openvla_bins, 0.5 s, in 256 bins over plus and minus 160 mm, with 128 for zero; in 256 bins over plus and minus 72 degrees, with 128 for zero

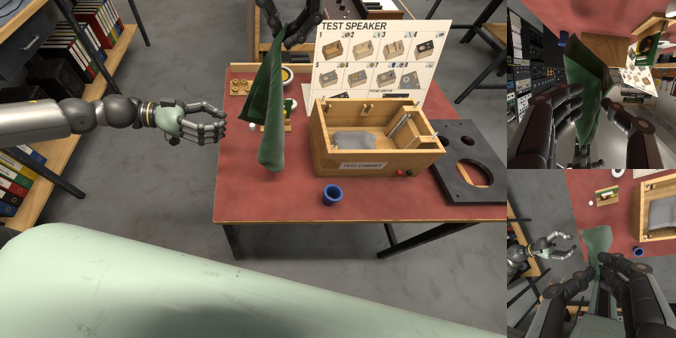R 44 -232 366, -18 51 84, 98 17 10, 0, tips 0 -3 143, 23 18 146, 0 12 149, -23 17 146. L -86 -117 553, 98 7 16, -3 -84 54, 26, tips 0 23 145, 23 -21 147, 0 -21 147, -23 -21 147. Base. Camera 1403, 0 -53 -85

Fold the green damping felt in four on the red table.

128 128 128 128 128 128 0 128 128 128 128 128 128 128 128 128 128 128 128 129 125 133 128 130 128 45 128 126 128 128 130 128 128 130 128 128 130 128 128 128 128
